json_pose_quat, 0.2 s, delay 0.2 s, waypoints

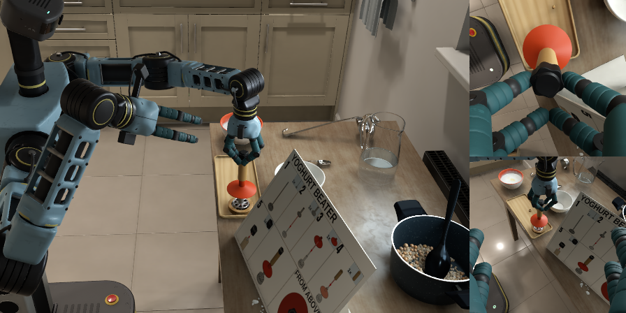R 370 -268 1215, 52 64 -57, 81 -57 11, 112, tips 19 -66 131, 19 66 131, -19 66 131, -19 -66 131. L 559 -12 945, 0 1 -100, 95 -31 0, 23, tips 19 19 131, 19 -20 131, -19 -5 126, -19 8 127. Base. Camera 403 -1181 1778, 9 81 -58, 100 -9 3
{"right": {"position": [0.370, -0.268, 1.215], "rotation": [0.169, -0.772, -0.433, -0.433], "gripper": 0.112, "thumb": [0.019, -0.066, 0.131], "index": [0.019, 0.066, 0.131], "middle": [-0.019, 0.066, 0.131], "ring": [-0.019, -0.066, 0.131]}, "left": {"position": [0.559, -0.012, 0.945], "rotation": [0.003, -0.808, -0.589, -0.003], "gripper": 0.023, "thumb": [0.019, 0.019, 0.131], "index": [0.019, -0.020, 0.131], "middle": [-0.019, -0.005, 0.126], "ring": [-0.019, 0.008, 0.127]}, "base": [0.000, 0.000, 0.000]}

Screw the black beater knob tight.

{"right": {"position": [0.370, -0.267, 1.215], "rotation": [0.168, -0.772, -0.433, -0.433]}, "left": {"position": [0.549, -0.005, 0.943], "rotation": [0.003, -0.956, -0.294, -0.003], "gripper": 0.008, "thumb": [0.019, 0.010, 0.128], "index": [0.019, -0.004, 0.126], "middle": [-0.019, -0.004, 0.126], "ring": [-0.019, 0.007, 0.127]}, "base": [0.000, -0.001, 0.000]}
